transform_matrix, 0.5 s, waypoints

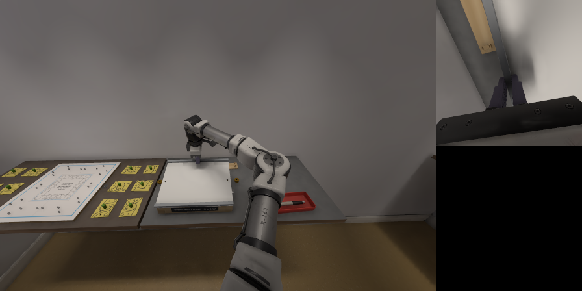R 860 115 111, 16 1 -99, -99 -4 -16, 12. Base. Camera 259 1 589, 84 1 -54, 1 -100 0
matrix: 0.046 -0.986 0.158 0.860 -0.999 -0.045 0.010 0.115 -0.003 -0.159 -0.987 0.111; gripper: 0.012
base: 0.000 0.000 0.000

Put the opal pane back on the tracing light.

matrix: 0.046 -0.999 0.025 0.863 -0.999 -0.046 0.008 0.116 -0.007 -0.025 -1.000 0.079; gripper: 0.000
